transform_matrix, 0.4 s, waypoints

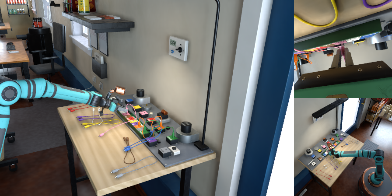R 969 -59 69, 79 -39 -46, 44 90 0, 12. Camera -128 -1201 802, 70 61 -38, 66 -75 2
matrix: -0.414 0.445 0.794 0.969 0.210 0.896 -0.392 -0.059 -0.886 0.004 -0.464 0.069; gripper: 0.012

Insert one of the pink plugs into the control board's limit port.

matrix: -0.415 0.445 0.794 0.969 0.210 0.896 -0.392 -0.060 -0.885 0.004 -0.465 0.061; gripper: 0.000
